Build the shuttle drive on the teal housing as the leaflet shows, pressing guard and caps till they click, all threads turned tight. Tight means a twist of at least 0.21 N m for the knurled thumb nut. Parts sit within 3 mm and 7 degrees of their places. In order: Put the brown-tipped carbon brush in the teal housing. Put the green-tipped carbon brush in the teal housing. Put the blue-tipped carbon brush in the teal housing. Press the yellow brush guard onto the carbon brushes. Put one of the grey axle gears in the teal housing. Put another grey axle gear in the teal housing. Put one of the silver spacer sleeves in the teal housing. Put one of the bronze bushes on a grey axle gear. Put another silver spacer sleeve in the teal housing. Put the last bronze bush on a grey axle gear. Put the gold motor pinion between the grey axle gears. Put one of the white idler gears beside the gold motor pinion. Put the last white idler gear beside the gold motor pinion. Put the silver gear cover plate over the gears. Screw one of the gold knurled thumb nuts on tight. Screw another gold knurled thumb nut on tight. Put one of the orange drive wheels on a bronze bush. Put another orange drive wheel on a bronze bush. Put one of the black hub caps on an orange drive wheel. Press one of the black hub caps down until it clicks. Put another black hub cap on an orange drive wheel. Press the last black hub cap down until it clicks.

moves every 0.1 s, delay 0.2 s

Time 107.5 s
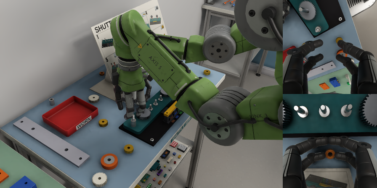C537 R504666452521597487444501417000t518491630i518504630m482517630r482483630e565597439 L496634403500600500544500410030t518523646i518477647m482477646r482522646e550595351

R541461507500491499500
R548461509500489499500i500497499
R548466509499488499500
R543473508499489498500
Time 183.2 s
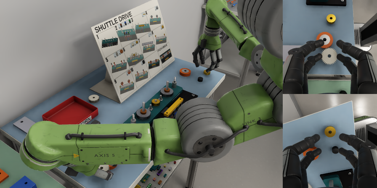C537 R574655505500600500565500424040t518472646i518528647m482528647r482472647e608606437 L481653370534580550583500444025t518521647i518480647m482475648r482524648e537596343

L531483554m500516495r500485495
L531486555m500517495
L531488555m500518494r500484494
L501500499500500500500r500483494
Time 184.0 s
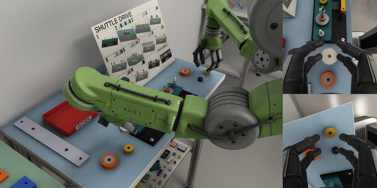C537 R575655505500600500565500424040t518472646i518528647m482528647r482472647e607606437 L495642396533581549583500444025t518521647i518480647m482475647r482524647e548592346

L501499500m500522492r500480493
L501498504
L500497510m500523492r500479493
L500495521r500478492
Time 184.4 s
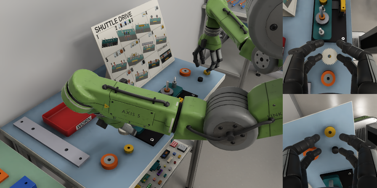C537 R575655505500600500565500424040t518472646i518528647m482528647r482472647e607606437 L495642396534580549583500444025t518521647i518480647m482475647r482524647e548592346

L501492534501500500500m500524491
L505491543r500477492
L510492546m500525491
L517493546m500526490r500476491
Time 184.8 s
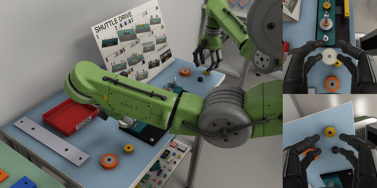C537 R575655505500600500565500424040t518472646i518528647m482528647r482472647e607606437 L495640405534580549583500444025t518521647i518480647m482476647r482524647e546592348

L523494544
L528496541m500527490r500475491e505506506
L532497539r500474490
L534498537m500528489
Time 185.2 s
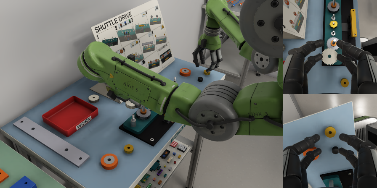C537 R575655505500600500565500424040t518472646i518528647m482528647r482472647e608606437 L500638424534580549582500443025t518521647i518480647m482476647r482524647e544592352

L534498536m500529489r500473490
L534503536
L533508535m500530488r500472489
L527516528
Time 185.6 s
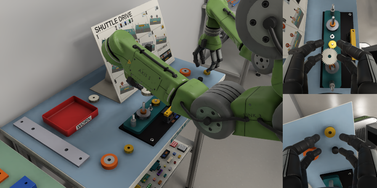C537 R575655505500600500565500424040t518472646i518528647m482528647r482472647e607606437 L513637440534580549583500444025t518521647i518480647m482476647r482524647e546594355

L519523519m500531488r500471489
L510523509m500531487r500471488
L505518502m500532487r500470488
L501509499
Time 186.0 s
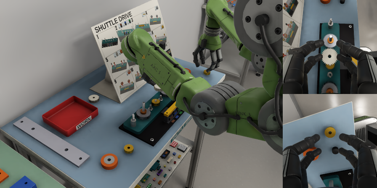C537 R575655505500600500565500424040t518472646i518528647m482528647r482472647e607606437 L523643453534580549582500443025t518521647i518480647m482476647r482524647e547596359

Lr500469487
L500500498501500500500m500533486
Lr500468487
Lm500534485r500467486
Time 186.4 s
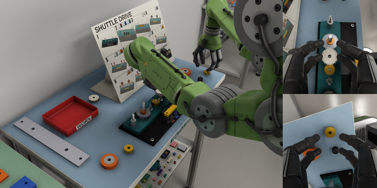C537 R575655505500600500565500424040t518472646i518528647m482528647r482472647e607606437 L524648453534580550583500444025t518521647i518480647m482476647r482524647e547598359

hold
L500501499m500535485
L501504499r500466485
L501506499m500536484
L501508499r500465485
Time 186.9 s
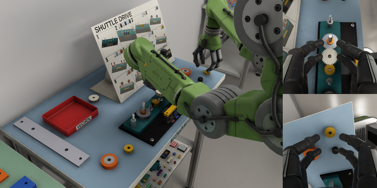C537 R575655505500600500565500424040t518472646i518528647m482528647r482472647e607606437 L524649453534580550583500444025t518521647i518480647m482476647r482524647e547598359

L500509499r500464484
L500511498m500537483
L500509499r500464483
L501507499r500463483
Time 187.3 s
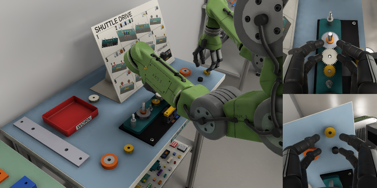C537 R575655505500600500565500424040t518472646i518528647m482528647r482472647e607606437 L525652453534580550582500443025t518521647i518480647m482476647r482524647e547599359

L501503499
Lm500538482r500462482
L500500499
hold
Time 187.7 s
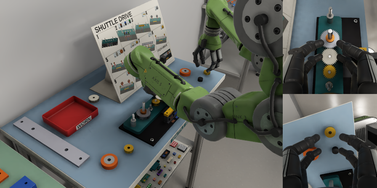C537 R575655505500600500565500424040t518472646i518528647m482528647r482472647e607606437 L525655453534580550583500444025t518521647i518480647m482476647r482524647e547600359

hold
Lt500501500i500499500m500537482
Lt500506500i500493500m500532484r500468484
L501500499t500512500i500488500m500526487r500474487
Lt500512500i500487500m500522488r500477488
Lm500520490r500479490
Lm500519491r500481491
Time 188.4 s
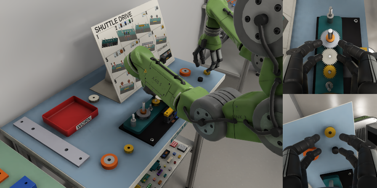C537 R575655505500600500565500424040t518472646i518528647m482528647r482472647e607606437 L525655453534580550583500444037t518527647i518474647m482476646r482524646e547600359

Lm500517493r500483493
Lm500515494r500485494
Lm500514495r500487495
Lm500512496r500489496
Lm500510497r500491497
Lm500508498r500492498
Lm500506499r500494499
Lm500504499r500496499
Lm500503500r500498500
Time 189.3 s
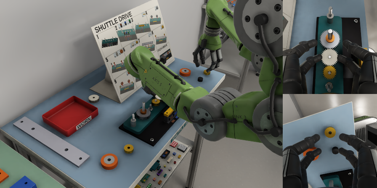C537 R575655505500600500565500424040t518472646i518528647m482528647r482472647e607606437 L525655453534580550583500444053t518535647i518465647m482475645r482525644e547600359

Lm500501500r500499501
Lm500499500r500501501
Lm500498501r500502501
Lm500496501r500504501
Lm500494501r500506501
Lm500494501r500506501
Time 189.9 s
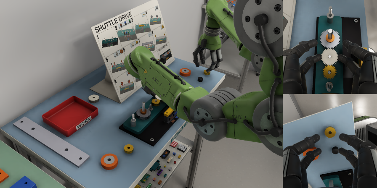C537 R575655505500600500565500424040t518472646i518528647m482528647r482472647e607606437 L525655453534580550583500444053t518535647i518465647m482473645r482527646e547600359

Lm500495501r500505500
Lr500503500
Lm500498500
hold
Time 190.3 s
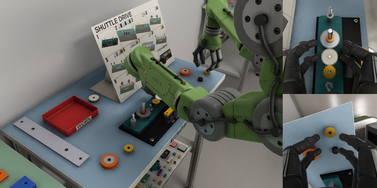C537 R575655505500600500565500424040t518472646i518528647m482528647r482472647e607606437 L525655453534580550583500444053t518535647i518465647m482467647r482533647e547600359

hold
L500492499
L499485499500499500500
L493476498500498501500
L484473495499496501500
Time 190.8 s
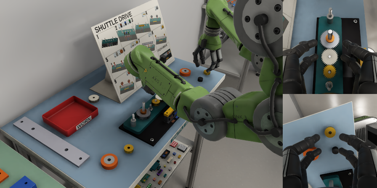C537 R575655505500600500565500424040t518472646i518528647m482528647r482472647e607606437 L525653453534580550583500444053t518535647i518465647m482465647r482535646e547600359

L467478492498493501500
L451489490498489501500
L441498487499486500500
L439503484500484500500
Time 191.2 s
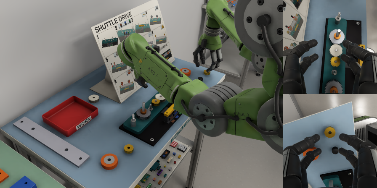C537 R575655505500600500565500424040t518472646i518528647m482528647r482472647e607606437 L515645451529581551587501450053t518535647i518465647m482465647r482535646e546596359

L440504481503482499500
L441504480507483498500m500501500
L439504487511490497500
L439505497512499497500
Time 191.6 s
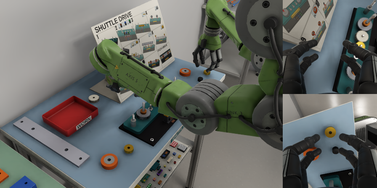C537 R575655505500600500565500424040t518472646i518528647m482528647r482472647e607606437 L490646445518579558596500471053t518535647i518465647m482465647r482535646e539596360

L443506508511506498500
L451506514509509498500
L463504520504508500500
L477501524498505502500
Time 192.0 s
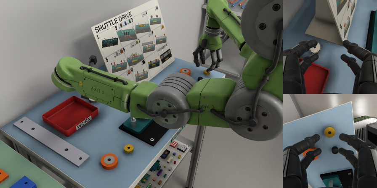C537 R575655505500600500565500424040t518472646i518528647m482528647r482472647e608606437 L467648445522568569595499470053t518535647i518465647m482466647r482535646e523595363

L493501526491501505500
L506501526486498507500
L511504520488497506500
L508506512493498504500
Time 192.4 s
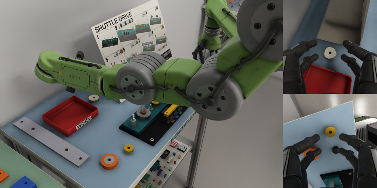C537 R574655505500600500565500424040t518472646i518528647m482528647r482472647e608606437 L458649454525572564594499465054t518535647i518465647m482466647r482535646e507587373

L503506504497499502500
L500503500499499501500
hold
hold
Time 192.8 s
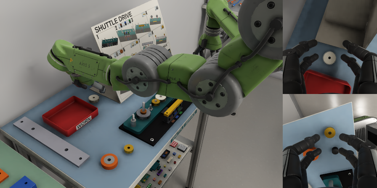C537 R575655505500600500565500424040t518472646i518528647m482528647r482472647e608606437 L460651459520579557594500467053t518535647i518465647m482466647r482535646e509586378

hold
hold
hold
L502499499
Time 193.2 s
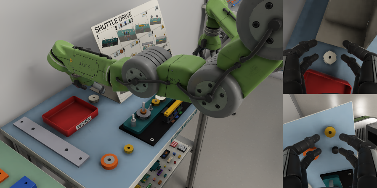C537 R575655505500600500565500424040t518472646i518528647m482528647r482472647e608606437 L460652458519579557594500467053t518535647i518465647m482466647r482535646e509586378

hold
L501499499
hold
hold
L501504498
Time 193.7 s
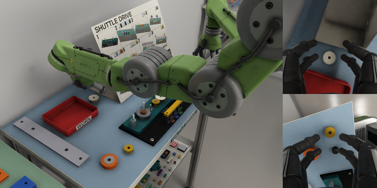C537 R575655505500600500565500424040t518472646i518528647m482528647r482472647e608606437 L460652459519579557594501467053t518535647i518465647m482466647r482535646e510586378

L500510498
L500518498
L500521498
L500518498
